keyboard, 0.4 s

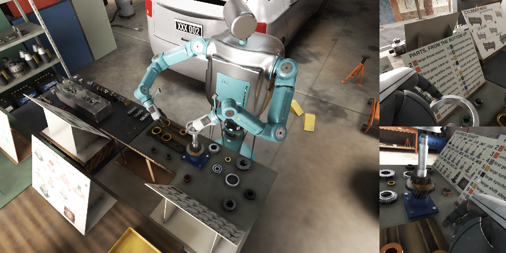R -184 974 935, 49 87 8, 17 0 -99, 49, tips 15 3 124, 15 91 125, 6 43 74. L -11 827 753, -31 84 45, 82 0 57, 54, tips 16 1 125, 15 -92 126, 7 -45 63. Base. Camera 1105, -3 74 68, 100 4 0

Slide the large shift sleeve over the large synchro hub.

L> d2 f35 w1 x15
